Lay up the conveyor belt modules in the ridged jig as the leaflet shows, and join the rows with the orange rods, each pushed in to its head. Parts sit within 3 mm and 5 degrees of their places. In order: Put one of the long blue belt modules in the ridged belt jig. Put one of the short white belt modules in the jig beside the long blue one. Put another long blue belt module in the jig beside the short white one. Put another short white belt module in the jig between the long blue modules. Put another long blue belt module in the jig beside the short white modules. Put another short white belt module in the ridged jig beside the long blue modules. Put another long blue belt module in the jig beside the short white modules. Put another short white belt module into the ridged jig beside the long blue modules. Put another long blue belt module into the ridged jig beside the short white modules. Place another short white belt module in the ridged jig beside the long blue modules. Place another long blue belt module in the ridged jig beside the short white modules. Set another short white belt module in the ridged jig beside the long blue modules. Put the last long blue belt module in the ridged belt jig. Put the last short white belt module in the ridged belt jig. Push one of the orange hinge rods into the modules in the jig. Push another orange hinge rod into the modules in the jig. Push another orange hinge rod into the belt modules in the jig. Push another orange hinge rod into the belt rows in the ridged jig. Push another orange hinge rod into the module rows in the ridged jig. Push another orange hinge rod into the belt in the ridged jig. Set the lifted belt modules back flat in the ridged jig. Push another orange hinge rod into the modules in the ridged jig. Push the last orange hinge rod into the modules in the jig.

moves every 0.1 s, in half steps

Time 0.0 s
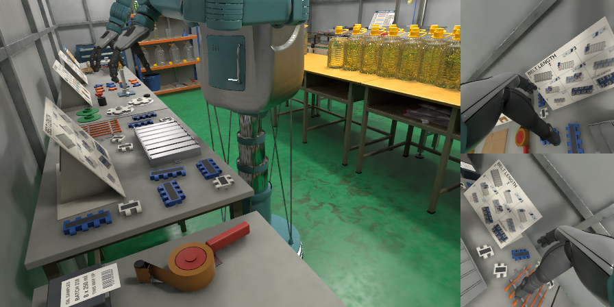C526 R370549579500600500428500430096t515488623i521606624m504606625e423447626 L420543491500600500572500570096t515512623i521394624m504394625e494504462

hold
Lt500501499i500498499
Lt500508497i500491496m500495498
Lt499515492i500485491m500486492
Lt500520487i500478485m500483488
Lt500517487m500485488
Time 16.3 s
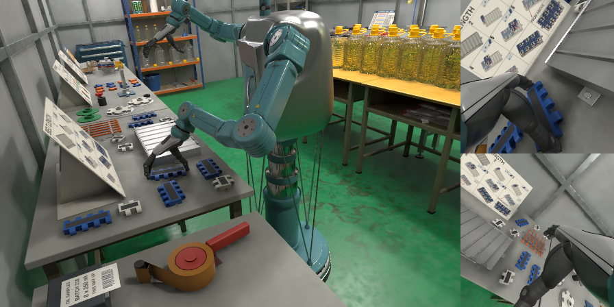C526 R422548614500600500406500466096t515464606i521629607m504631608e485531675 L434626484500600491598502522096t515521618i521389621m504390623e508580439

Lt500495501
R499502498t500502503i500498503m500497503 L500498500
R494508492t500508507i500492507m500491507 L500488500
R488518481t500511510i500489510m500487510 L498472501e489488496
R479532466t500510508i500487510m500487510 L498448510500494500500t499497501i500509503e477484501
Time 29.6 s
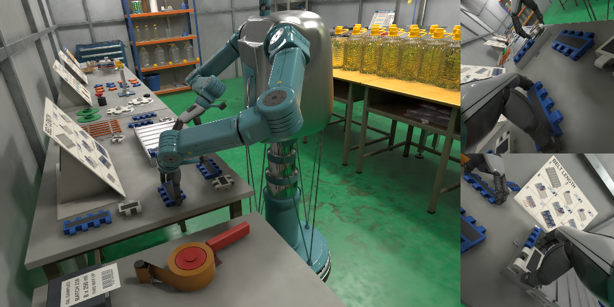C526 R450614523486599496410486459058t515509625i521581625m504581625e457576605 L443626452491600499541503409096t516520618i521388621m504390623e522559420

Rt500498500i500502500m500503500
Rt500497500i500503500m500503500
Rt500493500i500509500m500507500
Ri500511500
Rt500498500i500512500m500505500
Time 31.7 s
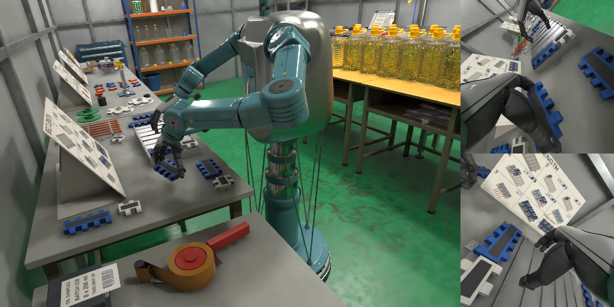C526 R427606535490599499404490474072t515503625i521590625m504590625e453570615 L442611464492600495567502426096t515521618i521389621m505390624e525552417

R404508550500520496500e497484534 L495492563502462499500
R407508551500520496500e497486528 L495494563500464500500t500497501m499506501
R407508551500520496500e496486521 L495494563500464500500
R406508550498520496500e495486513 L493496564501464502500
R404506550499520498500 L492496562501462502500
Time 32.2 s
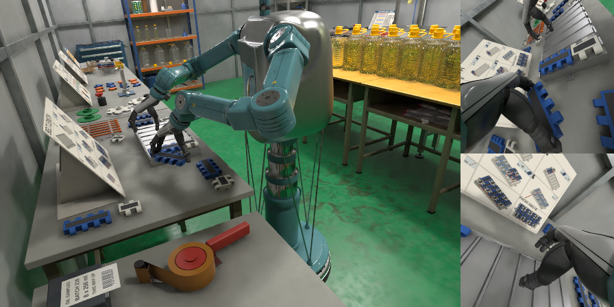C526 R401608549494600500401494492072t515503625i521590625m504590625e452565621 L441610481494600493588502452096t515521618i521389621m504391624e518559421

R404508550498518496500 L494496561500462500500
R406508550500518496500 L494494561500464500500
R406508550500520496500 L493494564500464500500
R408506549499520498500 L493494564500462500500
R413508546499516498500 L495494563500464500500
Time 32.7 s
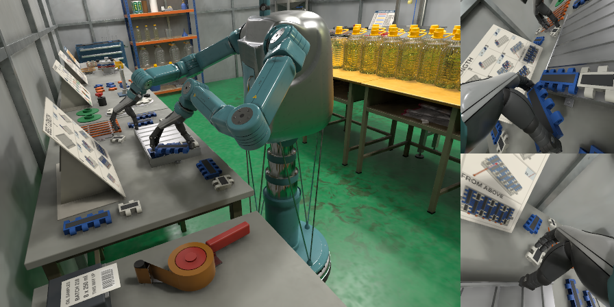C526 R377610563499600500400499509072t515503625i521590625m504590625e449562618 L439608498497600492599502486096t515521618i521389621m504391624e504571434

R423508542499514498500 L495496563500464500500
R436512534500510500500 L494496561500464500500
R448514527 L494496561498464501500e445524583
R464518518 L494496561498464501500e448518586
R482518508 L493494564500464500500e454516590
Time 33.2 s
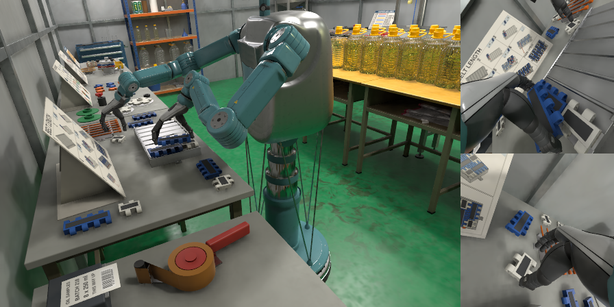C526 R363614571500600500401500515072t515503625i521590625m504590625e447559609 L438607514499600491598502520096t515521618i521389621m504391624e490579455

R494514501 L494496566500466500500e462512593
R500510500 L494498570500470500500e450482581
R500506500 L494502566500476500500e438448558
L495504553500486500500e455456546
L497510538500494500500e483486536
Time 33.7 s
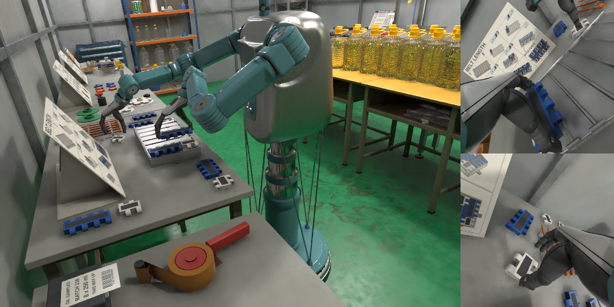C526 R362616571500600500401499515072t515503625i521590625m504590625e447559608 L436608530501600491591503540096t515521618i521389621m504391624e477574474

L499514522
L500514509
L500510500
L500506500500500500500
hold
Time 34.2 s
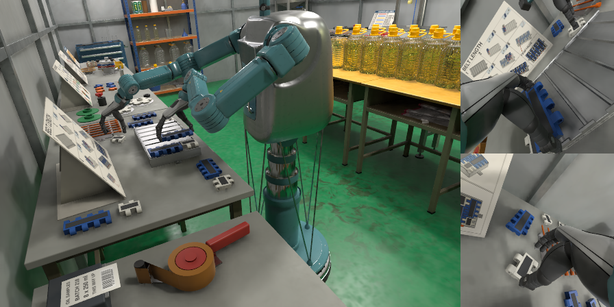C526 R362616570499600500401499515072t515503625i521590625m504590625e447559608 L436611532501600491591502541096t515521618i521389621m504391624e478575477

hold
hold
R504512500 L501502497
R506524499499500498500 L501506497
R504534500 L500506500501502502500
R502534499 L500504500
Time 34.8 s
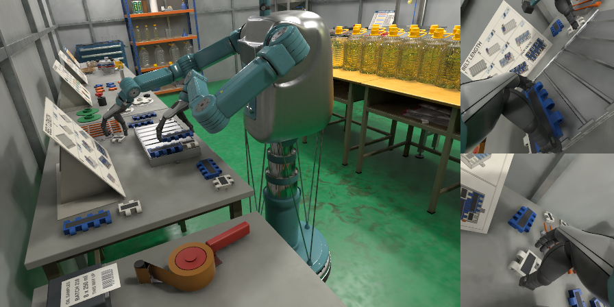C526 R363620571500600500401500515072t515503625i521590625m504590625e448561607 L436612532501600491592503540096t515521618i521389621m504391624e478575477

R502526499
R500516500
R500510500 L500500500i499506502m501506501
hold
hold
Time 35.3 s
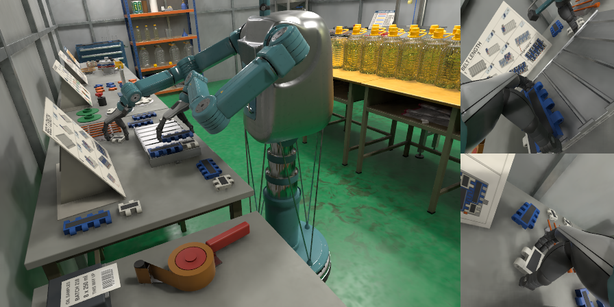C526 R363625570500600500401500515072t515503625i521590625m504590625e449562605 L436612532500600491592503540096t515521618i521389621m504391624e478576476

hold
Rt500503500i500495500m500495500
L500502500
Ri500495500m500495500 L500504500
Rt500503500i500495500m500495500 L500506500
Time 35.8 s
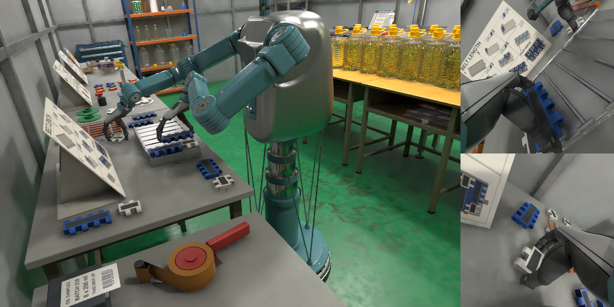C526 R363625570500600500401500515064t515506625i521585625m504585625e449562605 L436613532500600491592503540096t515521618i521389621m504391624e478576476

Ri500495500m500495500 L500508500
Rt500503500i500495500m500495500 L500510500
Rt500503500i500495500m500495500 L500508500
Rt500503500i500495500m500495500 L502508499
Rt500501500i500499500m501500500 L500508500
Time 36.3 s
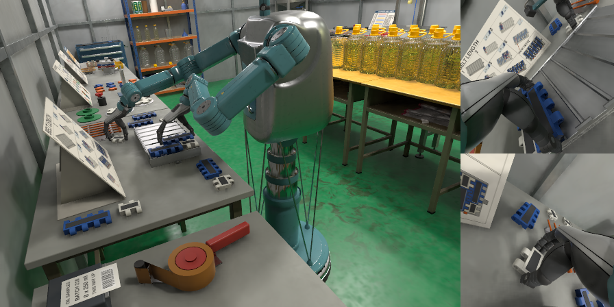C526 R363625570500600500401500515057t515508625i521579625m504579625e449562605 L436615532501600491592503540096t515521618i521389621m504391624e479577476

Rt500505500i500498500m500500499 L501508502
Rt500510499i500496499m500499499 L501506502
hold
Ri500494500m500496500
Rt500509500i500493500m500495500
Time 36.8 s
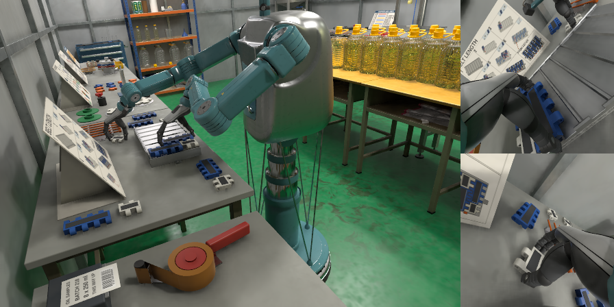C526 R363625570500600500401500515055t515509624i521579625m504580625e449562605 L436616532501600491592503540096t515521618i521389621m504391624e479577476

hold
L500502500t498498501i500503501m500503501
Lt500501500i500501500m500501500
Lt499501499i500499499m500499499
Lt501501499i500498499m500498499
Lt503502499i500498499m500498499
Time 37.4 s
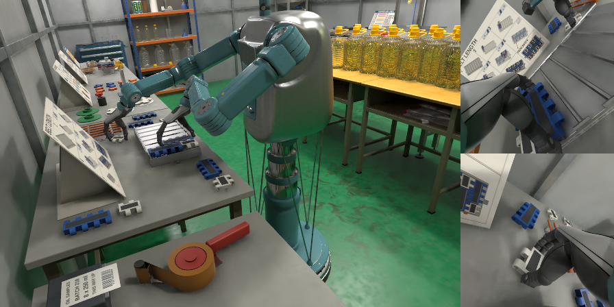C526 R363625570500600500401500515055t515509625i521578626m504579625e449562605 L436616532501600491592503540096t515523617i521388620m504389624e479577476

Lt499503498i500497498m500497498
Lt497506497i500494496m500491494
Lt497503498m500492494
Rt501510499 Lt501500500
hold
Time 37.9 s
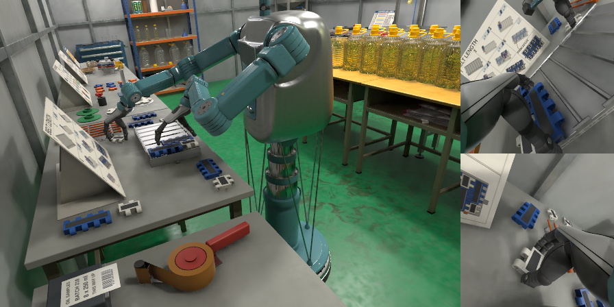C526 R363625570500600500401500515055t515509624i521578626m504579625e449562605 L436616532500600491592503540096t514527615i521381616m504380617e479577476

hold
hold
R500486500 L501488497
R502470499 L505474491
R507448495499496498500e493480529 L512470467
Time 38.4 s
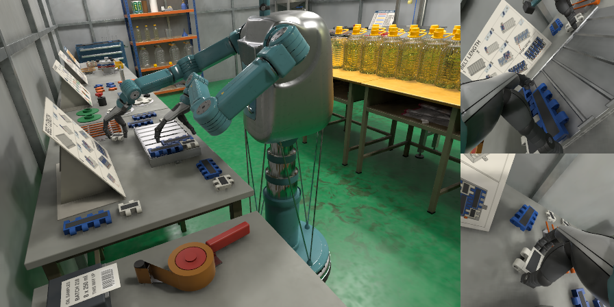C526 R363622570500600500401500515055t515509624i521578626m504579625e448562606 L437614531500600491592503540096t515526615i521381616m504380617e479577476

R516436487499490498500e492476536 L521476438
R537438464498482496500e496484537 L531482415
R560454443500476496500e500496530 L536488403499500498500
R573472433500476496500e502502519 L536492397e543486403
R576484430499476494500 L531494397e551480401
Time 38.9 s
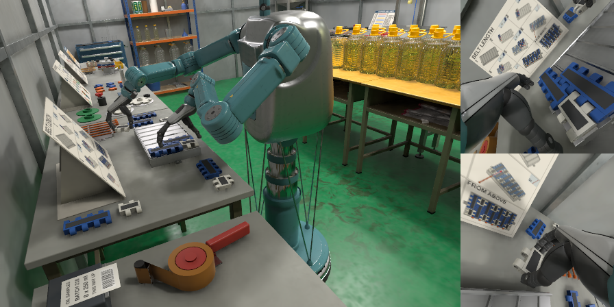C526 R377608558503600500400503497055t515509624i521578626m504579625e448559615 L445609507500600491592503540096t515526615i521381616m504380617e487575454

R577490427499474494500 L520494395e557474405
R579492426501474493500 L508494394499498498500e562468412
R579494426501474493500 L489496394e560462422
R579492426499474494500 L469496398e553460436
R578494429500474496500 L451498403e540462452
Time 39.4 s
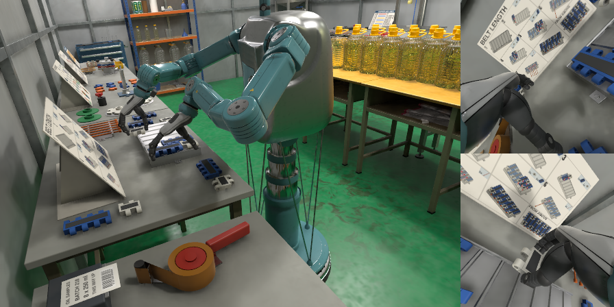C526 R398606538507600501404508473055t515509624i521578626m504579625e448561612 L443608479501600491591502540096t515526615i521381616m504380617e502566432

R573492431502476495500 L441500410
R566494436502480495500 L438500412
R559498444500484496500 L437500410
R549504457501490497500 L435500411
R538508466 L436500412
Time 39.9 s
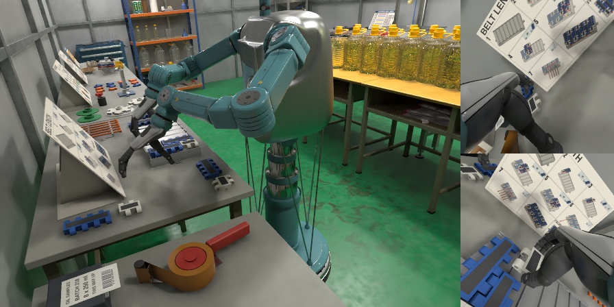C526 R414606524510599504409511459055t515509624i521578626m504579625e449562604 L426608455502600491591502540096t515526615i521381616m504380617e507559426

R522512480 L436498412500498500500
R508516492 L436500412
R502514499 L436500414
L435502415e471488513
R500502500 L433504416
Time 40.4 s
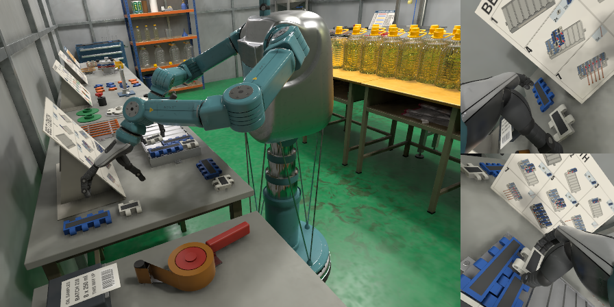C526 R416608522510599504409511460055t515509624i521578626m504579625e450564601 L408608431503600492591501541096t515526615i521381616m504380617e502556427

L433508422
L434518439
L435528461
L447534488
L461536506
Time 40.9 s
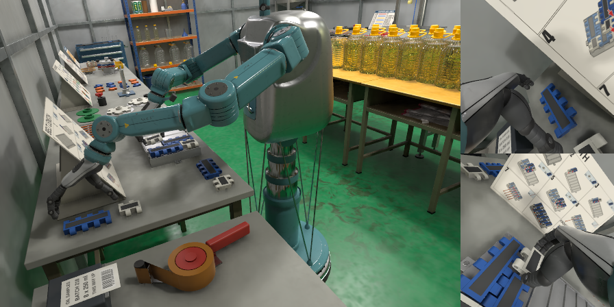C526 R416609522510599504409511460055t515509624i521578626m504579625e450564601 L393614420502600492591501541096t515526615i521381616m504380617e487556439

L474528511
L483520512
L490512507
L495506504
hold
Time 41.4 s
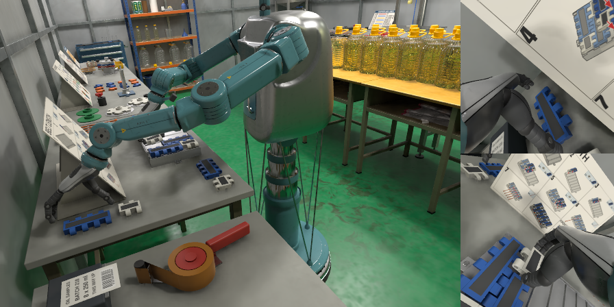C526 R416609522510599504409511459055t515509624i521578626m504579625e450564601 L389618422502600491591502541096t515526615i521381616m504380617e481557446

L500502500
hold
hold
hold
R499502498 L501512502
R499506498501500502500 L501524502500498500500
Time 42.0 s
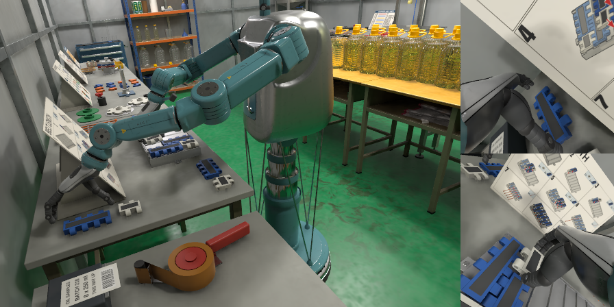C526 R416609522510599504409511460055t515509624i521578626m504579625e450564601 L390619422502600491591502541096t515526615i521381616m504380617e481557447

R499508498 L501532502
R499506498503498501500 L500532500498498501500
L500526500
L500518500
L500510500
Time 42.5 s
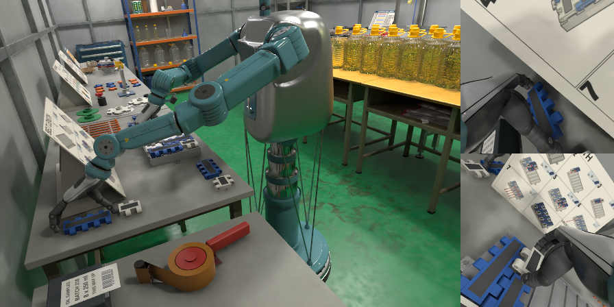C526 R416610521509599506410511459055t515509624i521578626m504579625e450564601 L390626422502600491590502542096t515526615i521381616m504380617e479559451

hold
L500500500
hold
Lt500497501i500503502m500503502
R498502501500502500500 Lt500494503i500505504m500506504
R498506501
R500508500 Li500506503m500505503
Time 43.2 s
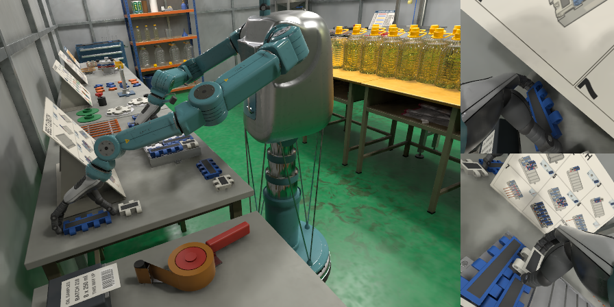C526 R415610522509599506409511460055t515509624i521578626m504579625e450564601 L390626422502600491591502542096t515523617i521384619m504384620e479560452

R500510500 Lt500502499i500508504m500505503
R500510500 Lt500504498i500503501m500505503
R500510500 Lt500503498i500501500m500505503
R502510499 Lm500505502
R502510499 Lm500506502
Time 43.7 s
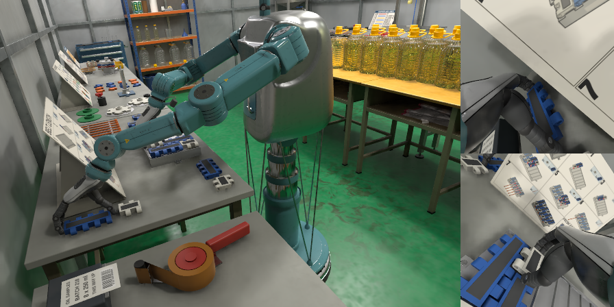C526 R415613522509599506409511460055t515509624i521578626m504579625e451566600 L389626422502600490591503542096t515525616i521388621m504390624e479560452

R500506500 Lt500499501m500501500
Lt500495502i500502501m500502500
R500504500 Lt500492504i500505502m500503500
R500504500501500502500 Lm500504501
R500500500500500500500 Lt500494502i500506502m500507501
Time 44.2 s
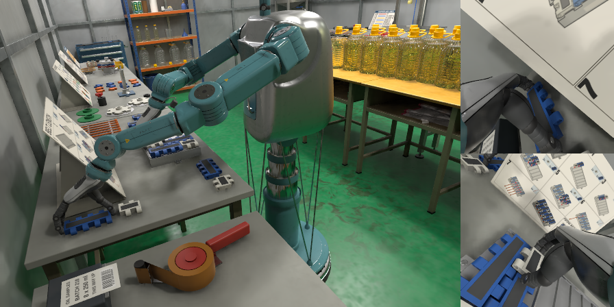C526 R416614522509599506409511460055t515508624i521578626m504579625e451566600 L390626422502600490591502542096t516522618i521389621m504391624e479560451

hold
Lt499496501
Lm500507502
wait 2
Rt501507500i499495499m500497499
R500500500501500502500t500502500i500499500m500499500
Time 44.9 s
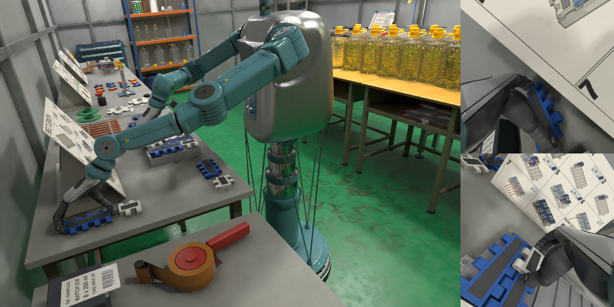C526 R416614522509599506409511460055t516509624i521579626m504579625e451566600 L390626422502600490590503542096t516521618i521390621m504391624e479560451

Rt500499500i500501500m500501500
Rt500499500i500502500m500502500
Rt500498500i500502500m500502500 Lt498497501
Rt500498500i500503500m500503500
Rt500494500i500508500m500508500
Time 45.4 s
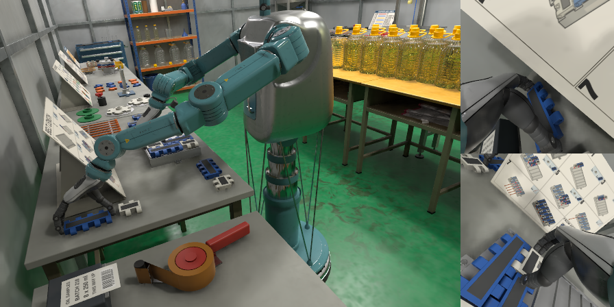C526 R416614522509599506409510460060t516506624i521581626m504581625e451566600 L390626422502600490590503542096t516521618i521390621m504391624e479560451

Ri500509500m500509500
Rt500498500
hold
hold
hold
R499488498 L500488500
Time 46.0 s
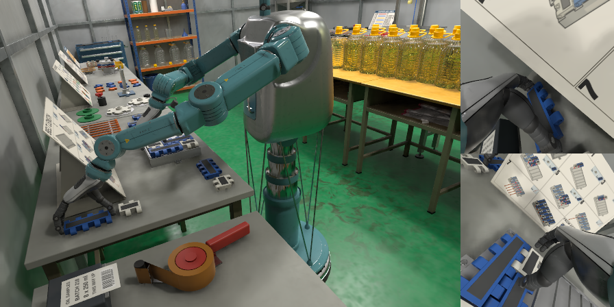C526 R416614522509599506409510460072t516503624i521590626m504590625e451566600 L390626422502600490590503542096t515521618i521390621m504391625e479560451

R499472503 L504472498
R499460522 L516450491
R497460549500498500500 L536438487
R495472574498496501500 L556442504
R493490590498496501500 L570456531
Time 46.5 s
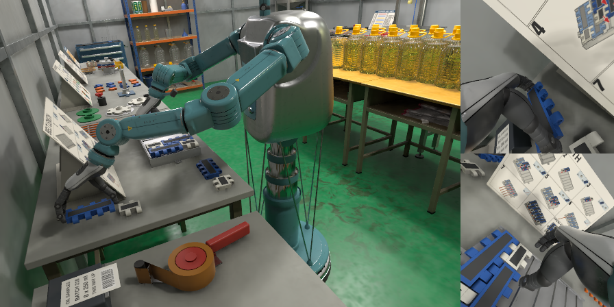C526 R415605531508600505410509458072t516503624i521590626m504590625e449563610 L396614421502600490590503543096t515522618i521390621m504391625e490558437

R494502601499494503500 L574472555
R494508607499494503500e520494607 L573482573
R493508610498494501500 L572490584
R492508608498494501500 L569492588e534498479
R492510608498494501500 L569494588
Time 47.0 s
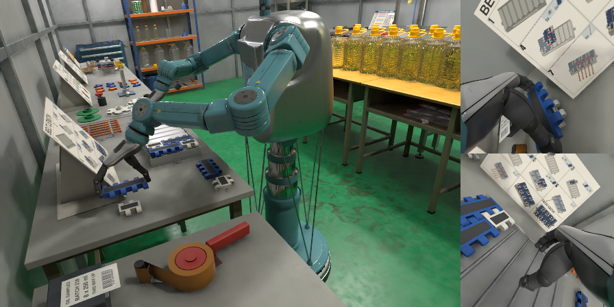C526 R413607559505600504412506453072t516503624i521590626m504590625e456562638 L416610440501599490590503542096t515522618i521390621m504391625e505559426

R492510608499494503500 L568494586
R492508608499494503500 L568496586
R494508607498494501500 L567496589
R492508608496494502500e557462576 L567496589
R492510608497494503500 L567494589
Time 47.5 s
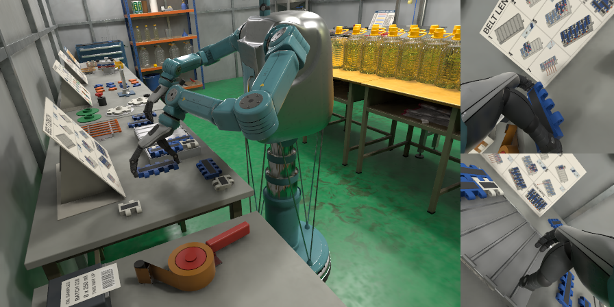C526 R411609588503600502415503448072t516503624i521590626m504590625e470556661 L434608462501600490590503543096t515522618i521390621m504391625e509561426

R492508608499494503500 L567494589
R494508605498494501500 L569496588e476524526
R494510596498496501500 L567494589499502498500
R494512586498498501500 L564492588
R496512565498498501500 L557496580
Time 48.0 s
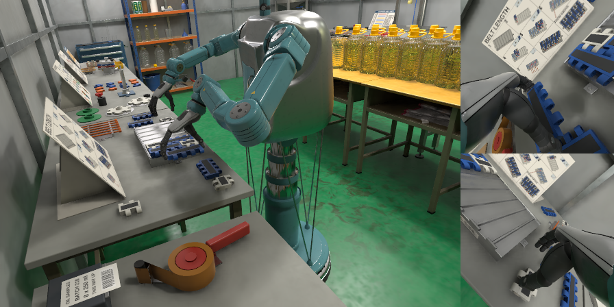C526 R410611612501600501417501444072t516503624i521590626m504590625e483547673 L450607483501599490591503542096t515522618i521390621m504391625e503569433

R497510543 L545496572502500499500i500506502m501507501e446502541
R498512531 L536496567e414442533
R499514522 L516496572e393414549
R499516513 L494496586499500498500e393426579
R500514504 L462496588e410438589
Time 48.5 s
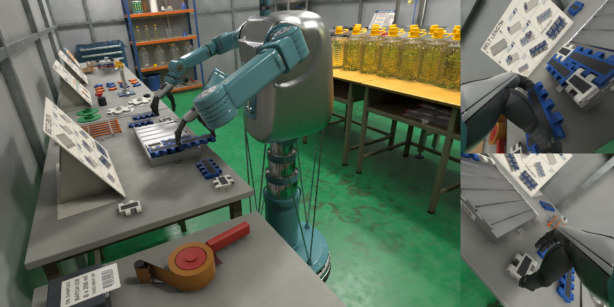C526 R409615622501600500417500444072t516503624i521590626m504590625e486546674 L459606505501600490591503542096t515522618i521391621m505392625e481558448

R500510500 L432498580e429434583
L416498567e445428574
L410498563e458436569
L409498561e470462567
L411498561e479486566
